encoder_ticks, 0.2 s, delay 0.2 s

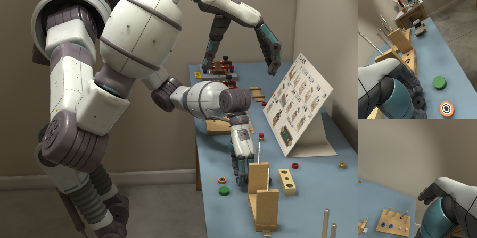R joints 32 70 34 117 69 -112 24, 470 -601 1352, 1 1 -100, 96 -26 1, 119, tips 21 -14 152, 30 130 154, 6 130 155. L joints 46 8 -55 99 40 -74 -14, 531 -233 836, -1 1 -100, -26 97 1, 40, tips 21 -28 154, 34 -88 155, 9 -88 155. Torso joints 530. Base. Camera 331 -1613 1696, 0 91 -42, 100 -2 -3
2416,2841,2438,3374,2833,771,2325,119,21,-14,152,30,130,154,6,130,155,2575,2136,1419,3172,2505,1210,1891,40,21,-28,154,34,-88,155,9,-88,155,530,0,0,2048

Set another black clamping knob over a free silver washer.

2416,2842,2438,3374,2833,771,2325,119,21,-14,152,30,130,154,6,130,155,2571,2136,1417,3165,2502,1219,1887,40,21,-28,154,34,-88,155,9,-88,155,530,0,0,2048
